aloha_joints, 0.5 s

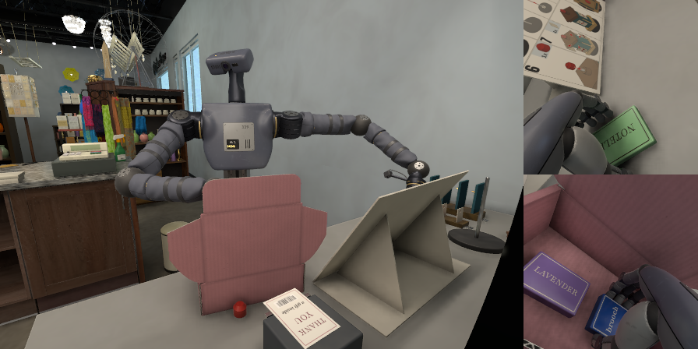R joints 55 26 -72 94 29 -71 57, 588 -59 880, 0 0 -100, 99 15 0, 48, tips 15 13 124, 21 76 125, 4 76 125, -12 76 121, -27 72 110. L joints 68 93 -103 75 147 -51 -94, 372 589 875, 0 0 -100, -72 70 0, 77, tips 15 -1 125, 21 -92 125, 4 -93 125, -13 -92 121, -28 -93 108. Torso joints 738. Base. Camera 1146 -72 1262, -96 15 -21, 16 99 0
[1.193, 1.624, -1.794, 1.302, 2.567, -0.882, -1.639, 0.80, 0.015, -0.001, 0.125, 0.021, -0.092, 0.125, 0.004, -0.093, 0.125, -0.013, -0.092, 0.121, -0.028, -0.093, 0.108, 0.963, 0.460, -1.251, 1.635, 0.505, -1.239, 0.995, 0.50, 0.015, 0.013, 0.124, 0.021, 0.076, 0.125, 0.004, 0.076, 0.125, -0.012, 0.076, 0.121, -0.027, 0.072, 0.110, 0.738, 0.000, 0.000, 0.000]

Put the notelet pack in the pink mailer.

[1.193, 1.623, -1.794, 1.300, 2.565, -0.882, -1.639, 0.66, 0.015, -0.006, 0.125, 0.021, -0.083, 0.125, 0.004, -0.084, 0.125, -0.013, -0.083, 0.121, -0.027, -0.081, 0.109, 0.964, 0.460, -1.251, 1.635, 0.505, -1.240, 0.995, 0.68, 0.015, 0.004, 0.124, 0.021, 0.087, 0.125, 0.004, 0.088, 0.125, -0.012, 0.088, 0.121, -0.027, 0.088, 0.110, 0.738, 0.000, 0.000, 0.000]
